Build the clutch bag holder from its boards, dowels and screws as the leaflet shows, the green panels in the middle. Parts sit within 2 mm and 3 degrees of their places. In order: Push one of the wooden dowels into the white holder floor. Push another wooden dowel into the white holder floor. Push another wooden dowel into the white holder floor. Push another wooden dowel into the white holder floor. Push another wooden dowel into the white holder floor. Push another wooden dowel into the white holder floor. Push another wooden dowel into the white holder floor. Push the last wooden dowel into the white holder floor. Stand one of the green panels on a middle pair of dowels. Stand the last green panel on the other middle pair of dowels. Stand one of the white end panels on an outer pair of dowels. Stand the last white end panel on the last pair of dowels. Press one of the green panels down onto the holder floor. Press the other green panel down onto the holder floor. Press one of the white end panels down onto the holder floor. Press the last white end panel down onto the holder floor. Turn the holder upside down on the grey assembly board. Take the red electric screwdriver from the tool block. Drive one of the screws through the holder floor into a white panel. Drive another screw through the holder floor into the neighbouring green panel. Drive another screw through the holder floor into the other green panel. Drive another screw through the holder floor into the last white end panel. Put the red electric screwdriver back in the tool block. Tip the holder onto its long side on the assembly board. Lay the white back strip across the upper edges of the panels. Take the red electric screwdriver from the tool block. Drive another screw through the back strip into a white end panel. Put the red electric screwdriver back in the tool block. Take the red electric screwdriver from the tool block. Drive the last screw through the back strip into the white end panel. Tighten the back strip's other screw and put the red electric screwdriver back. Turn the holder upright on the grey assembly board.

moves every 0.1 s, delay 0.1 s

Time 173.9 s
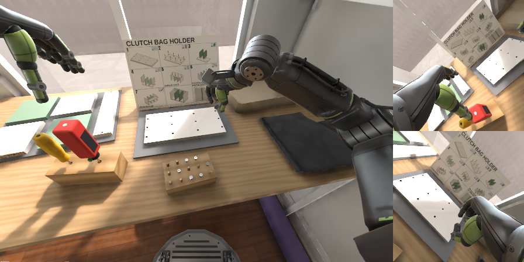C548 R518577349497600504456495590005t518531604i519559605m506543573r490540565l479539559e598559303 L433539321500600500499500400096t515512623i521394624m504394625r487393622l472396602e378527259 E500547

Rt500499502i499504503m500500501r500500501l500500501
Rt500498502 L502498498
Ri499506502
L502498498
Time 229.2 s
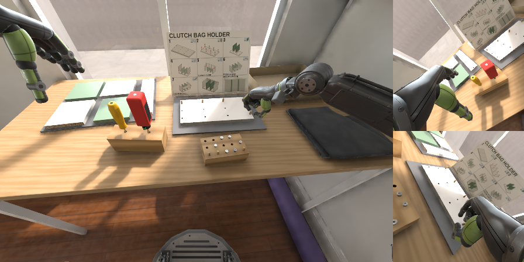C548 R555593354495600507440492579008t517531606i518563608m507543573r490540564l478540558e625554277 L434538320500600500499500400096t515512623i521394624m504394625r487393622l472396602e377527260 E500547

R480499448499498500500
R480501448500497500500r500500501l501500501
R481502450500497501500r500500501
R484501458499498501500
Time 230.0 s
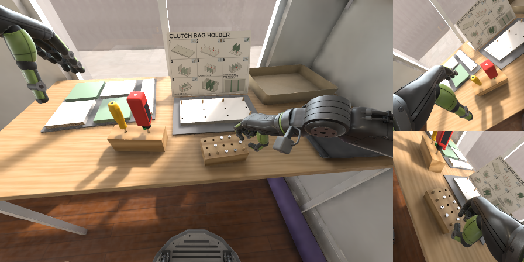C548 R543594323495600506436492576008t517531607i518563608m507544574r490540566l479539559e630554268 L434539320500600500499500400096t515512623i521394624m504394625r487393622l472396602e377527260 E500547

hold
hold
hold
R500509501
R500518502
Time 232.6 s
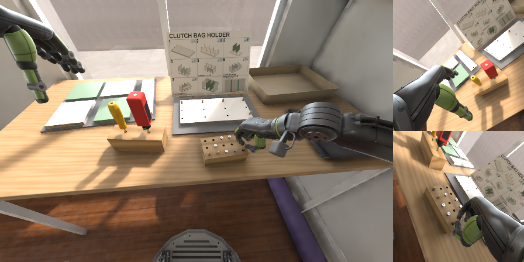C548 R542596324495600506436492576000t518536606i519554608m507544568r490540560l479540554e629555271 L434538320500600500499500400096t515512623i521394624m504394625r487393622l472396602e377527260 E500547

R473477522500502500500i501493496m500500497r500501497l500501498e477487537
R465484529e471490543
R462490532500501500500m500500497
R461494532500502500500m500501498r500501499l500501499
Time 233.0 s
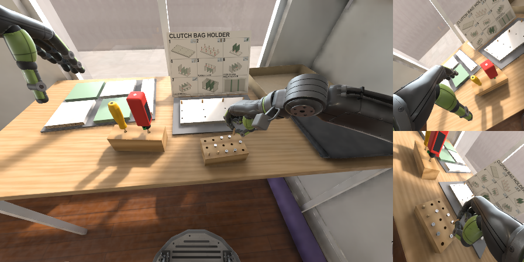C548 R532588333495600506437492577000t518536606i519554608m507544565r490541557l479541552e621551283 L434538320500600500499500400096t515512623i521394624m504394625r487393622l472396602e377527260 E500547

R460498532501502500500
R461502532501502500500
R462505531r499501499
R462507531501502501500e460502524
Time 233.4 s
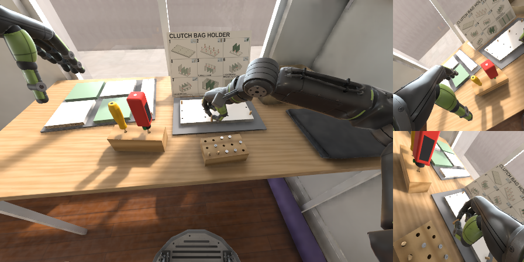C548 R512587349496600505439493579000t518536606i519554608m507545563r490542556l478542551e599550302 L434539320500600500499500400096t515512623i521394624m504394625r487393622l472396602e378527260 E500547

R462510531e459503521
R463513531501502500500e458505518
R465518529501502500500e458507515
R471519524e464510511
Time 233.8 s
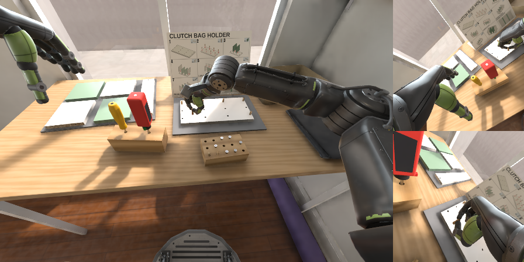C548 R495592363496600505441493581000t518536606i519554608m507545563r490542556l478542551e581552311 L434538320500600500499500400096t515512623i521394624m504394625r487393622l472396602e378527259 E500547

R481518517501501501500
R491514509
R498507503501501500500
hold
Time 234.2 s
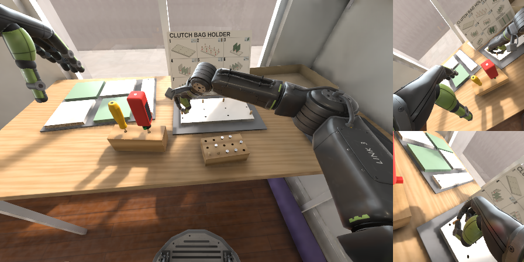C548 R488599369495600505442493581000t518536606i519554608m507545563r490542556l478542551e574555312 L434538320500600500499500400096t515512623i521394624m504394625r487393622l472396602e378527259 E500547

hold
hold
R501505498
R500511497
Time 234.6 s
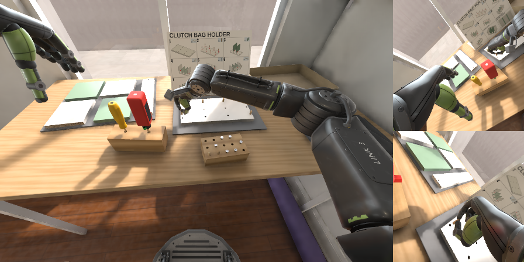C548 R488599369496600506442492581000t518536606i519554608m507545563r490542556l478542551e574555313 L434538320500600500499500400096t515512623i521394624m504394625r487393622l472396602e378527259 E500547

R500512498
R501508499
R501505500
R501504501
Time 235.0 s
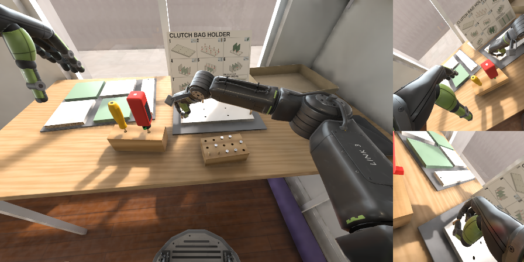C548 R487604369496600506442493581000t518536606i519554608m507545563r490542556l478542551e573558312 L434538320500600500499500400096t515512623i521394624m504394625r487393622l472396602e378527259 E500547

hold
hold
hold
R502502499t502514492i502487492m500500501r500500501l500499501
R502505499t503522485i504480485
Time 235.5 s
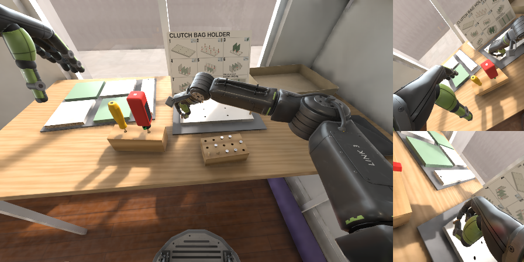C548 R487605369496600506442492581000t517536606i519554608m507545563r490542556l478542551e573558313 L434538320500600500499500400096t515512623i521394624m504394625r487393622l472396602e378527260 E500547

R502509499t504525483i505478482
R502513499500500500500t504526482i505477481m500500499r500501499l501500500
R502516499l501501499
R502518499t504525483i505477482
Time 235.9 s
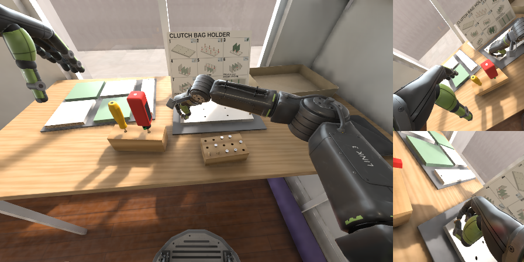C548 R488607370495600507442491581000t517537606i519554607m507545563r490543557l478541552e574560313 L434538320500600500499500400096t515512623i521394624m504394625r487393622l472396602e378527260 E500547

R502517499
hold
hold
hold
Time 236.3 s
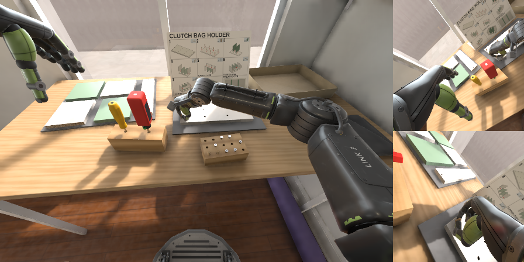C548 R487608370494600508442491581000t517537605i519554608m507545563r490543556l478542551e573561313 L434538320500600500499500400096t515512623i521394624m504394625r487393622l472396602e378527260 E500547

R501507499t504523485i505478483
R501502499t502517491i503484490
R501500499t501506497i501494497
R501497499t500499500i500501500
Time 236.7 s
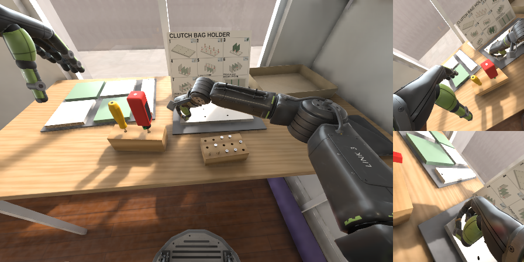C548 R488608370495600506442492581000t517537606i519554608m507545563r490543556l478542551e574560312 L434538320500600500499500400096t515512623i521394624m504394625r487393622l472396602e378527260 E500547

R501489499t500497500i500503500
R502479499t500495500i499505500e500486501
R503473496t500493501i499508499m500499505r500498503l501498502
R505474492500499500500t500497501i499506500m500498507r500497504l500499503
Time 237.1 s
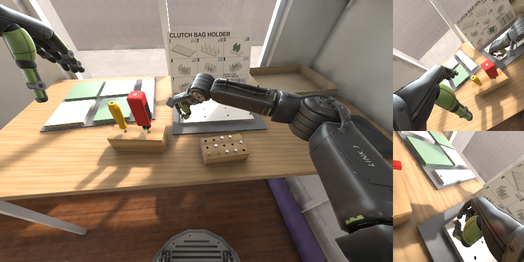C548 R488602369495600506442492581004t517532606i518558608m507545563r490543556l478542551e574556312 L434538320500600500499500400096t515512623i521394624m504394625r487393622l472396602e378527259 E500547

R512478481m500498507r500500505l501498506
R521482470500499500500m499500506r500500503l500499504
R526487462500498500500r500500502l500500502
R528492459m500501503r500500502l500500502e535495487
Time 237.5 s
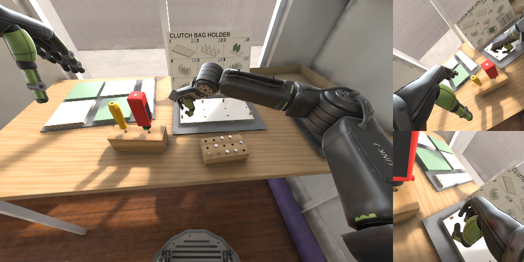C548 R493595362495600507441492581007t517530607i518563608m506542571r490541561l479540556e582553310 L434539320501600500499500400096t515512623i521394624m504394625r487393622l472396602e378527259 E500547

R528496458499498500500r500500502e537494484
R528498457499498500500r500500502e534498483
R528499457499498500500r500500502l500500501e533500481
R528500457499498500500
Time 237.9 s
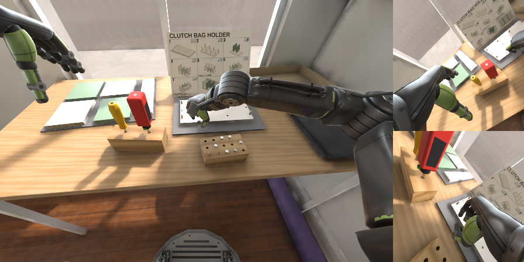C548 R504593344495600507439492579008t517530607i518563608m506543574r490541564l478540558e597552304 L434539320500600500499500400096t515512623i521394624m504394625r487393622l472396602e378527259 E500547

R528501457499498500500r500499501l501500501
R526500458500498500500r500499501
R522501465499498500500
R517501474499498500500
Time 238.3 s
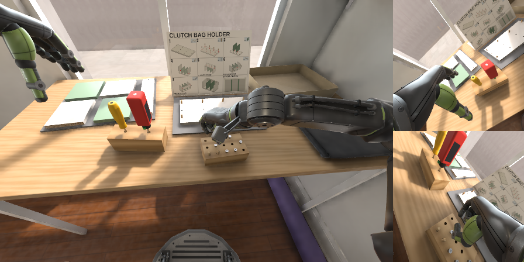C548 R517593324494600507437491577008t517530607i518563608m507543574r490540566l479539559e613552292 L434538320501600500499500400096t515512623i521394624m504394625r487393622l472396602e378527260 E500547

R509501486
R503500495
hold
hold
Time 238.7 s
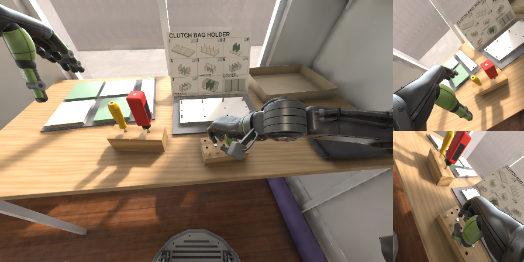C548 R520593319494600506436492576008t517530607i518563608m507543574r490540566l479539559e616552289 L434538320500600500499500400096t515512623i521394624m504394625r487393622l472396602e378527260 E500547

hold
hold
R501510502
R501520503
R501524502e501510499
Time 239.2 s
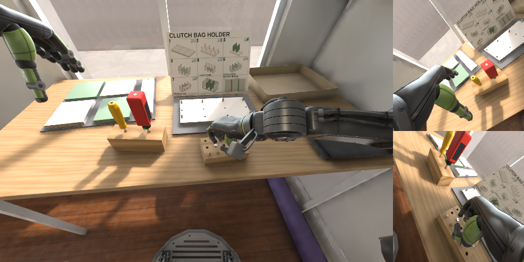C548 R520596320495600506436492576008t517530607i518563608m507543574r490540566l479539559e616555289 L434538320500600500499500400096t515512623i521394624m504394625r487393622l472396602e378527260 E500547

R500521501500500500500
R500512500
hold
R501499499
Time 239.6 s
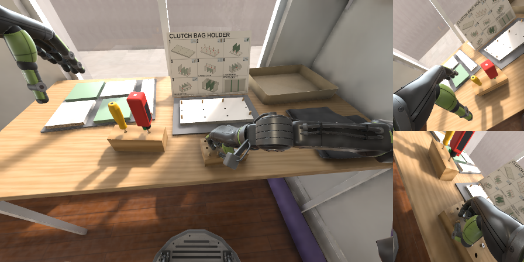C548 R520604320495600506435492576008t517530607i518563608m507543574r490540566l479539559e616558289 L434539320500600500499500400096t515512623i521394624m504394625r487393622l472396602e377527260 E500547

hold
hold
hold
Rt501505500i501495500
hold
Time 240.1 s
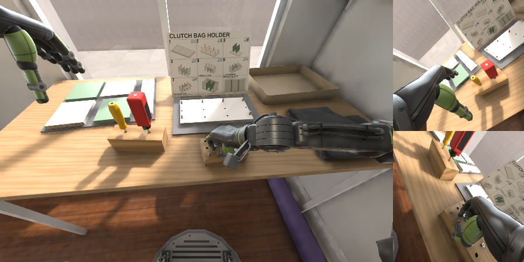C548 R520604320495600506435492576008t517531607i518563608m507543574r490540566l479539559e616558289 L434539320500600500499500400096t515512623i521394624m504394625r487393622l472396602e377527260 E500547

Ri500495500
Ri500495500
Rt500501500i501495500
Rt500497500i501495500
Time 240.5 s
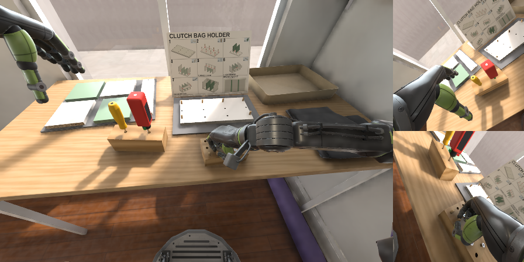C548 R520604320495600506436492576000t518535607i518557608m507543574r490540566l479539559e616558289 L434539320500600500499500400096t515512623i521394624m504394625r487393622l472396602e377527260 E500547

Rt500499499i500498499
Rt500504497i500497497m500500498r500500498l500500499
Rt501508496i501496496m500500497r500500497l500500497
Rt501508496i501495496m500500497r500500497
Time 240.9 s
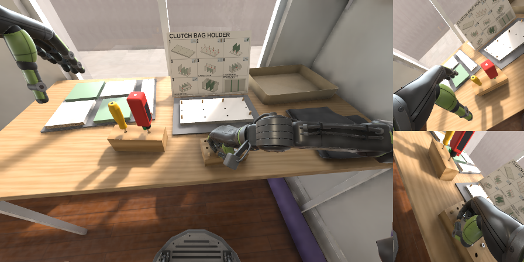C548 R520604320495600506436492576000t518535606i519554607m507544573r490540565l479540559e616558289 L434539320500600500499500400096t515512623i521394624m504394625r487393622l472396602e377527260 E500547

R500493500t501508497i501494498m500500497r500500497l501500497
R500481500m500500497r500500497
R501473503i501494497m500500497r500500497l501501498
R503473508500501500500m500500497r500500497l500500498
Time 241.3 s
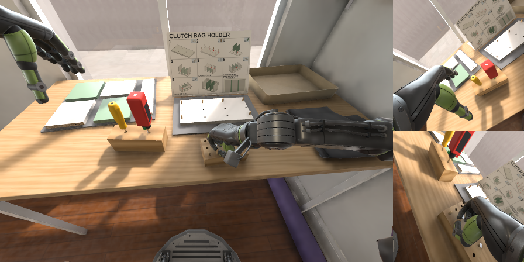C548 R520600320495600506436492576000t518535606i519554608m507544569r490540561l479540555e616556289 L434539320500600500499500400096t515512623i521394624m504394625r487393622l472396602e377527260 E500547

R508480521
R513489536500502500500m500500497r500501497l500500498
R516498546500502500500
R517505550500502500500m500500497
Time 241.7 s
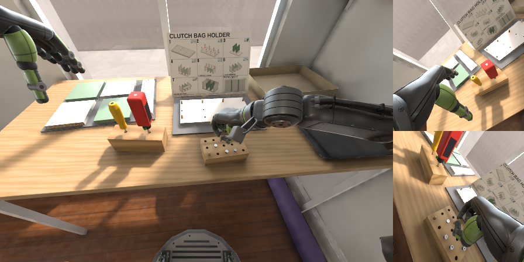C548 R524592332495600506437492578000t518536606i519554608m507544565r490540558l479540553e616553289 L434539320500600500499500400096t515512623i521394624m504394625r487393622l472396602e377527260 E500547

R517508551500502500500m500501498r500501499l500501499e495503505 Le500500499
R517510551501502500500e493502507
R517510550501502500500
R517511549501502500500r499502499l500501499
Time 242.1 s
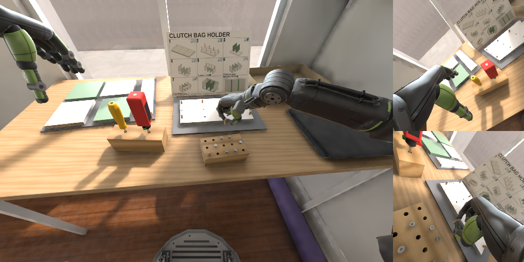C548 R532596355495600506439493579000t518536606i519554608m507545563r490541556l478541551e613554292 L434539320500600500499500400096t515512623i521394624m504394625r487393622l472396602e377527259 E500547

R515511545501502500500
R512509536501503500500
R508506523
hold
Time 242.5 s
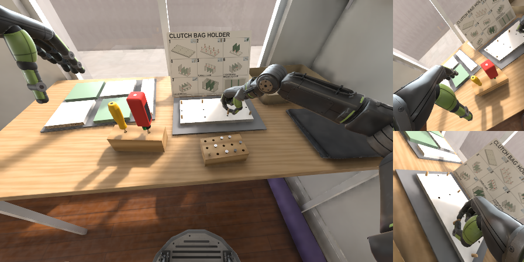C548 R538600373495600506442493581000t518536606i519554608m507545563r490543556l478542551e607557296 L434539320500600500499500400096t515512623i521394624m504394625r487393622l472396602e377527259 E500547

R501499500
hold
hold
R500505497
